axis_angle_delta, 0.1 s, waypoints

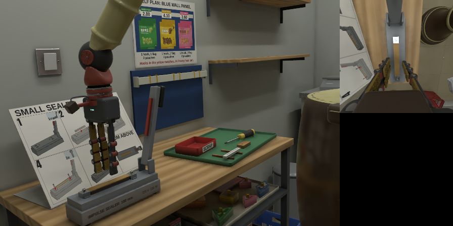R 473 461 117, 0 -1 -100, -93 -37 1, 37. Camera -318 636 380, 90 -41 -17, -42 -90 -5

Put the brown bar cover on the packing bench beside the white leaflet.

position: 0.0 0.0 -3.5; rotation: 0.96 -0.09 -0.28 0.7
